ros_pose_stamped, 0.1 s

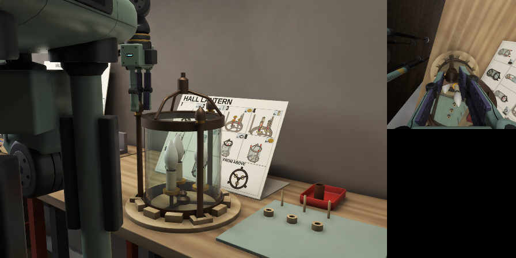R 499 -97 273, 0 0 -100, 98 -21 0, 31. Base. Camera -378 -348 367, 98 12 -18, 12 -99 0
pose: {position: {x: 0.4985, y: -0.0970, z: 0.2726}, orientation: {x: -0.776, y: -0.630, z: 0.000, w: 0.002}}
gripper: {position: 0.0310}
base: {forward: 0.0000, left: 0.0000, turn_left: 0.000}

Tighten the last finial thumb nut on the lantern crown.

pose: {position: {x: 0.4986, y: -0.0971, z: 0.2725}, orientation: {x: -0.776, y: -0.630, z: 0.000, w: 0.002}}
gripper: {position: 0.0190}
base: {forward: -0.0002, left: 0.0000, turn_left: 0.000}
